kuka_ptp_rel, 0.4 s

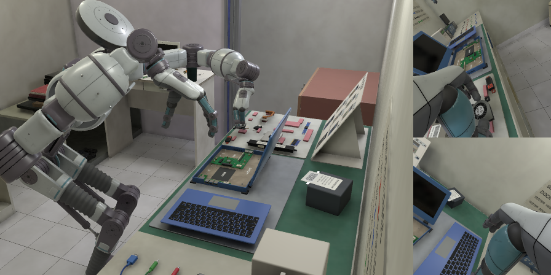R joints 138 92 -64 118 -97 95 -143, 560 -536 311, 1 0 -100, 97 -25 1, 119, tips 21 -14 152, 30 130 154, 6 130 155. L joints 125 51 -88 104 115 -64 -48, 693 113 43, 1 0 -100, 9 100 0, 26, tips 24 -26 134, 25 -89 136, 9 -55 80. Torso joints 275. Base. Camera 717 -1581 754, -9 91 -41, 100 10 -1

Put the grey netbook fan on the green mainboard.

R: PTP_REL {A1 -0.17, A2 0.04, A3 -0.19, A4 0.06, A5 -0.10, A6 -0.23, A7 0.04}
L: PTP_REL {A1 2.24, A2 -8.80, A3 -0.76, A4 -0.86, A5 -2.42, A6 -0.16, A7 6.13}
L: GRIP(11.1)
L: SET_middle({middle_x 0.0, middle_y -1.0, middle_z -1.3})
SET_torso({t1 1.7})
